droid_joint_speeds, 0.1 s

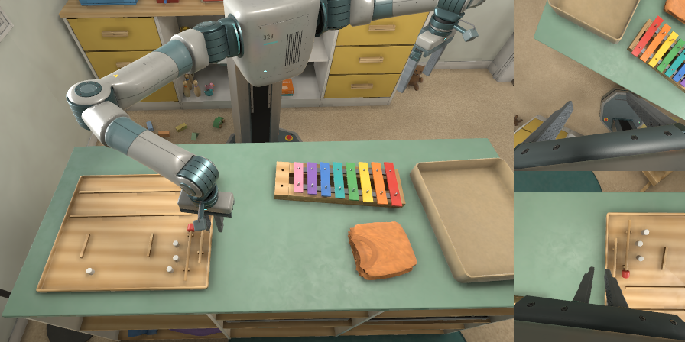R joints 106 62 -107 100 -83 86 67, 583 -432 873, -1 1 -100, -51 -86 0, 25. L joints 110 65 -81 127 -67 106 -100, 431 332 1027, 1 0 -100, 24 -97 0, 128. Torso joints 589. Base. Camera 960 -454 1658, -53 22 -82, 40 92 -1

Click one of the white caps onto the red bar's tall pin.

[-0.03, 0.07, -0.03, -0.61, 0.01, 0.03, -0.68, 0.80, 0.00, 0.00, 0.00, 0.00, 0.00, 0.00, 0.00, 0.00, 0.001, 0.000, 0.000, 0.00]
